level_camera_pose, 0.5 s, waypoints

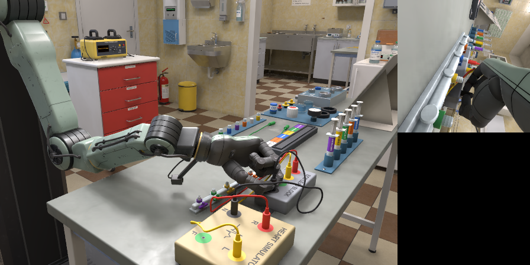R 165 334 602, 68 42 -61, 70 -12 70, 0, tips 18 48 127, 24 72 129, 8 54 76, -13 52 68. Base. Camera 375, 0 33 94, 100 -1 0
R541583400568542439570488570000t500500500i500500500m500500500r500500500 B500500500

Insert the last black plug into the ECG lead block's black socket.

R541584400567543439570489570000t508523485i505477486
